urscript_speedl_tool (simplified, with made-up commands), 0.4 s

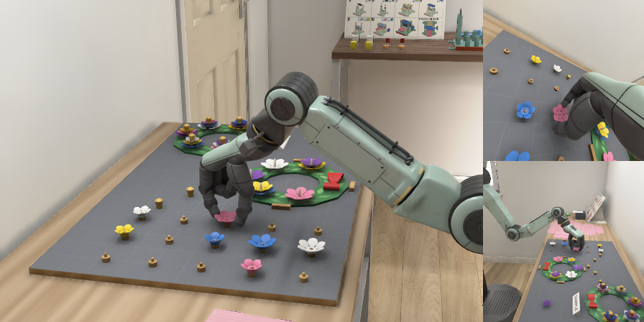R -42 510 1100, -3 100 2, -77 -3 64, 23, tips 19 26 148, 20 83 150, 8 53 89, -14 48 79. Camera 550, -1 35 94, 100 3 0

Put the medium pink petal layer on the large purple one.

speedl(in_tool([0.000, 0.001, -0.038, 0.00, 0.00, 0.00]), a=5)
rq_move(209)
set_thumb([0.000, 0.000, 0.000])
set_index([0.000, 0.000, 0.000])
set_middle([0.000, 0.000, -0.003])
set_ring([0.000, 0.000, -0.003])
